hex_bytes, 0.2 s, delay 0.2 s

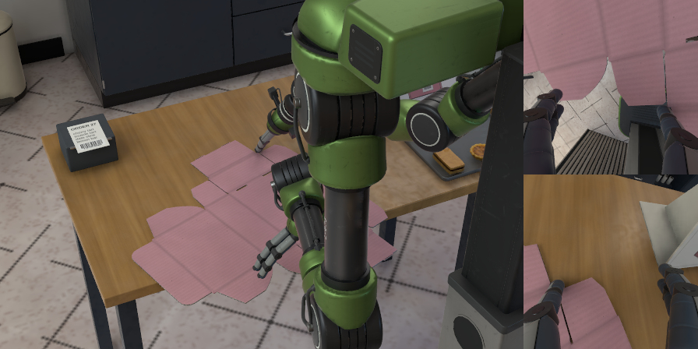R 42 1171 1657, 2 79 62, 88 -30 35, 126, tips 0 -75 146, 12 74 147, -12 74 147. L 45 1176 1201, -29 95 -11, 86 31 40, 126, tips 0 75 145, 12 -74 147, -12 -74 147. Base. Camera 2009, -1 62 79, 100 1 0

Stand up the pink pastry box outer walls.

88C84A7DC8008008000008008008008008008008008008007B07B7793800800800000800800800800800800800800800800800800
